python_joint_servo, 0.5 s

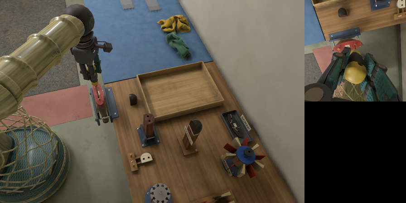R joints 125 26 69 108 -62 -78 -93, 642 20 312, 0 -1 -100, -23 -97 1, 30. Torso joints 643. Base. Camera 821 -525 983, 5 53 -85, 100 -2 5
arm.servo_j([2.174, 0.455, 1.199, 1.889, -1.076, -1.356, -1.631])
arm.gripper.move(0.030)
torso.move(0.643)
base.move(0.000, 0.000, 0.000)

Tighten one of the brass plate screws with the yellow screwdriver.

arm.servo_j([2.118, 0.473, 1.266, 1.890, -1.119, -1.403, -2.102])
arm.gripper.move(0.000)
